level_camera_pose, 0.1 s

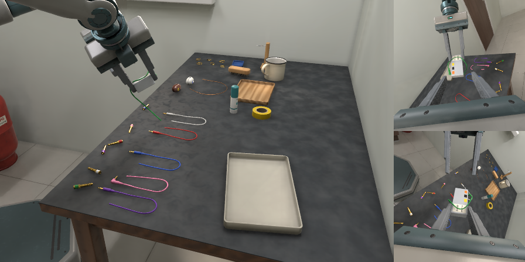R -133 305 769, 18 79 59, 86 -41 29, 47. L -190 299 885, 53 43 -73, -83 44 -35, 76. Camera 532, 0 50 86, 100 0 0
R467576442518579559586459529047 L452575471553543427417544465076

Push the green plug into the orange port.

R476578442526580554592463511037 L447572480553544427417543465076
